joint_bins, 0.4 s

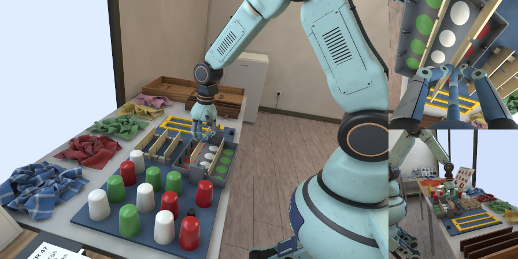R joints 21 24 114 5 35 -21, 401 -158 903, 0 0 -100, 100 -7 0, 0, tips 0 -9 145, 5 4 145, -5 4 146. Torso joints 271. Base. Camera 265 562 1331, 20 -86 -47, -96 -26 8

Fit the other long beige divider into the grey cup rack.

128 130 129 125 124 134 73 128 128 128 128 128 128 128 128 128 128 128 128 128
